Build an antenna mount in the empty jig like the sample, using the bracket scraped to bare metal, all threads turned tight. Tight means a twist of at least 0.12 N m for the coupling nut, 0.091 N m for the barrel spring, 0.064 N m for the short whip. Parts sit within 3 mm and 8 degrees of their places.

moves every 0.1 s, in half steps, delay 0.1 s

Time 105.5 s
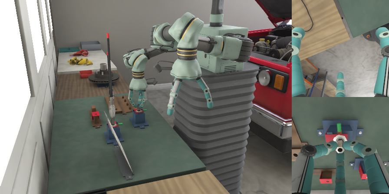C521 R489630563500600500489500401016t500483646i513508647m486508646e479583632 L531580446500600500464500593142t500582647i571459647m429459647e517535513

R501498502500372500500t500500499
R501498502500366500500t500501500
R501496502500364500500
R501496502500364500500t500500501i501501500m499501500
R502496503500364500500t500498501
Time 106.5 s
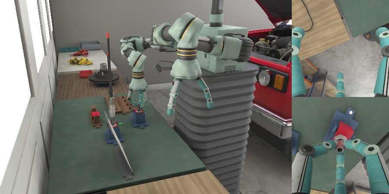C521 R489630563500600500589500545022t500481646i517509647m483510647e474561631 L531580446500600500464500593142t500582647i571459647m429459647e517535513

R501496502499364498500
R501498502499364498500
R502498503500364500500
R504498502500364500500
R503496501500364500500
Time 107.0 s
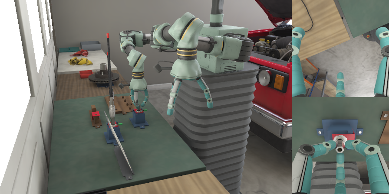C521 R489630563500600501512499599022t500481646i516510647m483510647e474553629 L531580446500600500464500593142t500582647i571459647m429459647e517535513

R503496501499364498500
R501498502499364498500
R501498502500364500500
R501498502498364501500
R504498502500364500500
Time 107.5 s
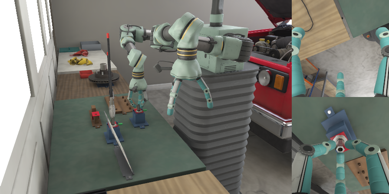C521 R489630563500600501412500547022t500481646i516510647m483510647e474544626 L531580446500600500464500593142t500582647i571459647m429459647e517535513

R502496503500364500500
R501496502500364500500
R501498502500364500500
R503498501500364500500
R503498501500364500500
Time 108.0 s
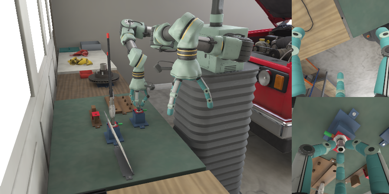C521 R489630563499600500418500443022t500481646i516510647m483510647e475537623 L531580446500600500464500593142t500582647i571459647m429459647e517535513

R501496502500372500500
R502498503500414500500
R501498502500458500500
hold
hold
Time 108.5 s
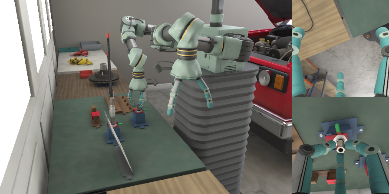C521 R489630563499600500465500406022t500481646i516510647m483510647e476534622 L531580446500600500464500593142t500582647i571459647m429459647e517535513

hold
hold
hold
R504498502
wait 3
R501498502500504500500t500503501i496497500m504497500
R501498502500510500500t500504501m505497500
R501498502500522500500t500504500i496497500m505497500
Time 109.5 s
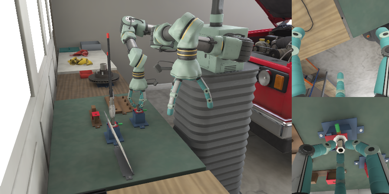C521 R489630563500600500463500407019t500482647i515509647m484509647e476534622 L531580446500600500464500593142t500582647i571459647m429459647e517535513

R502498503500540500500t500506500i495497500m505497500
R502498503500574500500t500506499i499500499m501499499
R504498502500606500500t500504498i494497497m506496497e493530511
R503500501500628500500t500509494i486492491m514491491
R501500502500636500500t500514492i479488487m521487486
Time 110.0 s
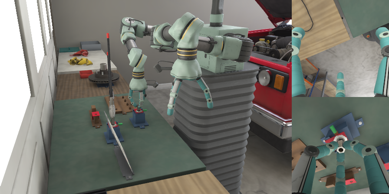C521 R489630563500600500421500438013t500487647i513507647m487508647e475538624 L531580446500600500464500593142t500582647i571459647m429459647e517535513

R501498502500636500500t500515492i479488487m521487486
R502496503500636500500i480489487
R502496503500636500500t500515492m521489487
R502496503501636502500
R503498501501636502500
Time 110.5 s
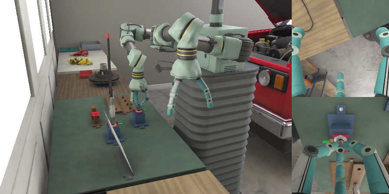C521 R489630563500600500405500531010t500487646i512506646m488506646e474544626 L531580446500600500464500593142t500582647i571459647m429459647e517535513

R503498501501636502500
R503498501498636501500
R502496503498636501500
R502496503500636500500
R502498503500636500500
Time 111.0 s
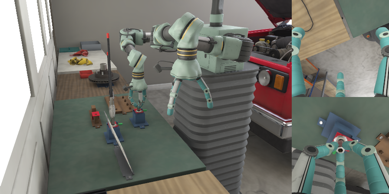C521 R489630563500600500495500600010t500487646i512506646m488506646e474553629 L531580446500600500464500593142t500582647i571459647m429459647e517535513

R501498502500636500500
R503498501500636500500
R504498502500636500500
R504498502500636500500
R502496503500636500500
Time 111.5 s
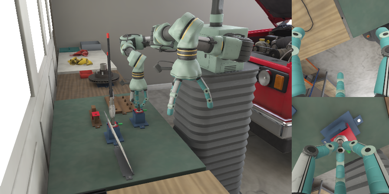C521 R489630563500600499586500551010t500487646i512506646m488506647e474562631 L531580446500600500464500593142t500582647i571459647m429459647e517535513

R501496502502638499500
R503496501502636499500
R503498501500636500500e510552501
R504498502500636500500
R504498502500636500500i480491488
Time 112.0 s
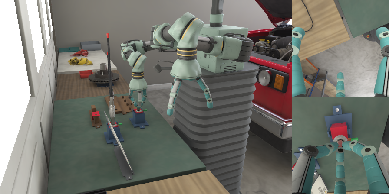C521 R489630563500600500590500456010t500487646i512506646m488506646e475570632 L531580446500600500464500593142t500582647i571459647m429459647e517535513

R503498501500636500500
R503498501500636500500
R501498502500636500500
R501496502500628500500
R501496502500588500500
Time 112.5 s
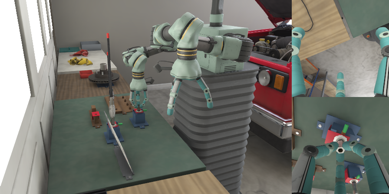C521 R489630563500600499503499400010t500487646i511507646m488506647e478581632 L531580446500600500464500593142t500582647i571459647m429459647e517535513

hold
R503496501500510500500
hold
hold
hold
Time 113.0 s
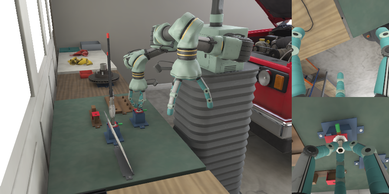C521 R489630563500600500465500406010t500487646i511507646m488506647e480585631 L531580446500600500464500593142t500582647i571459647m429459647e517535513

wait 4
R501496502500496500500t500507496i490494494m511495494
R501496502500490500500t500501500i499500500m501500500
R501496502500478500500t500498500i501501500m499501500
R504496502500462500500t500497500i502501500m498501500
R504496502500426500500t500496499i503501499m497502499
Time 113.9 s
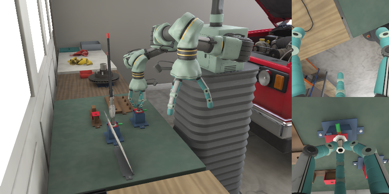C521 R489630563500600500474500404014t500485647i513508647m486507647e479583631 L531580446500600500464500593142t500582647i571459647m429459647e517535513

R501496502500394500500t500497500i503501500
R501498502500372500500
R501498502500366500500i502501500
R501498502500364500500t500499500i501501500
R501498502500364500500
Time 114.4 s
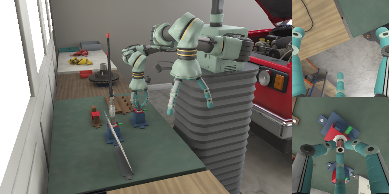C521 R489630563500600500559500419021t500482646i516509646m484509646e476573632 L531580446500600500464500593142t500582647i571459647m429459647e517535513

R501498502500364500500t500499500
R502496503500364500500
R503496501500364500500
R503496501500364500500i501500500
R503498501499364498500
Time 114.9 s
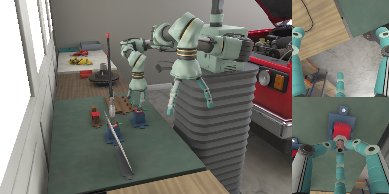C521 R489630563500600500599500515022t500481646i516510646m484509646e474563631 L531580446500600500464500593142t500582647i571459647m429459647e517535513

R501498502499366498500
R501498502500366500500
R501496502498364501500e499470491
R504496502500364500500
R504498502500364500500
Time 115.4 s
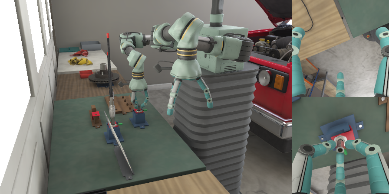C521 R489630563500600500533500594022t500481646i517510646m484509646e474554629 L531580446500600500464500593142t500582647i571459647m429459647e517535513

R503498501500364500500
R501498502500364500500
R501498502499364498500
R501496502499364498500
R501496502500364500500
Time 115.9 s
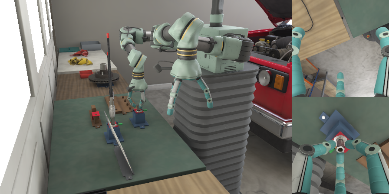C521 R489630563500600501432500573022t500481646i517510646m484509646e474546627 L531580446500600500464500593142t500582647i571459647m429459647e517535513

R503496501500364500500
R503498501500364500500
R502498503500364500500
R502498503500364500500
R501498502500364500500
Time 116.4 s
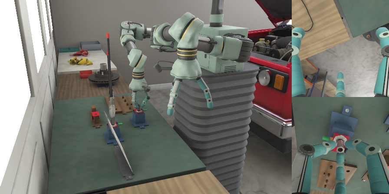C521 R489630563500600500404500473022t500481646i517510646m484509646e475539624 L531580446500600500464500593142t500582647i571459647m429459647e517535513

R503498501499364498500
R501498502500372500500
R501496502500412500500
R501498502500458500500
hold
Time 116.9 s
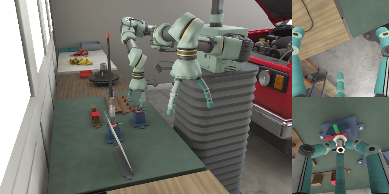C521 R489630563500600500463500407022t500481646i517510646m484509646e476535622 L531580446500600500464500593142t500582647i571459647m429459647e517535513

hold
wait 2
R504496502
R504496502500502500500t500504500i496498500m504498500
R503496501500506500500
R501498502500514500500t500504500m504498500
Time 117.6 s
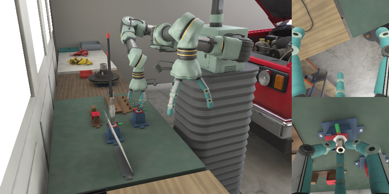C521 R489630563500600500464500407021t500481646i517509646m484509646e476535622 L531580446500600500464500593142t500582647i571459647m429459647e517535513

R501498502500528500500t500504500i496498500m504498500
R502498503500556500500t500504500i496498500m501500500
R502498503500592500500t500503499i496498498m504497498
R504500502500620500500t500508495i489494493m512493493
R501500502500632500500t500510494i485492491m515490491
